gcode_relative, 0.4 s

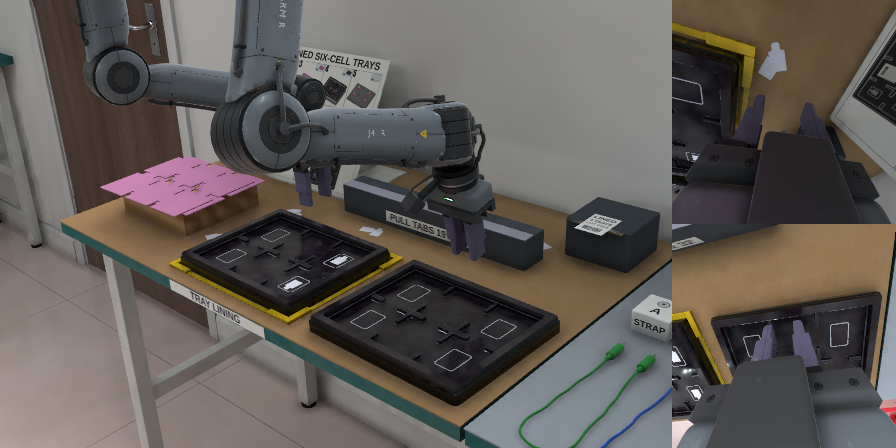R 265 -340 100, 21 0 -98, 0 -100 0, 24. L 358 110 42, 1 -5 -100, 100 9 0, 48. Base. Camera -727 -1087 732, 62 66 -42, 70 -71 -7

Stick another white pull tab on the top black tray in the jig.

T2 G91 G1 X-4.9 Y9.4 Z7.6 A-0.1 B0.0 C14.8 S47.9
